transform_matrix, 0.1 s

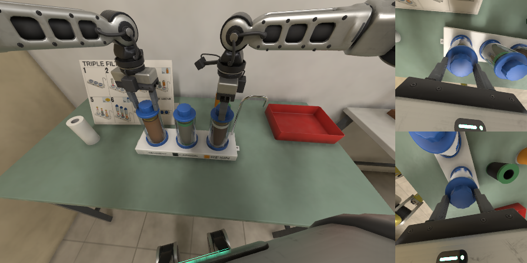R 436 -170 215, 0 0 -100, 91 -42 0, 60. L 512 79 216, 0 0 -100, -37 -93 0, 60. Base. Head -12 48. Camera 117 -16 490, 66 -14 -74, -21 -98 0
right matrix: 0.424 0.906 0.000 0.436 0.906 -0.424 -0.002 -0.170 -0.002 0.001 -1.000 0.215; gripper: 0.060
left matrix: 0.928 -0.373 -0.001 0.512 -0.373 -0.928 0.003 0.079 -0.002 -0.003 -1.000 0.216; gripper: 0.060
base: 0.000 0.000 0.000
head: -0.210 0.836

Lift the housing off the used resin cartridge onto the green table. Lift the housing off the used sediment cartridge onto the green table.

right matrix: 0.810 0.587 -0.002 0.436 0.587 -0.810 -0.002 -0.170 -0.003 0.001 -1.000 0.215
left matrix: 0.631 -0.776 0.001 0.512 -0.776 -0.631 0.004 0.079 -0.002 -0.003 -1.000 0.216
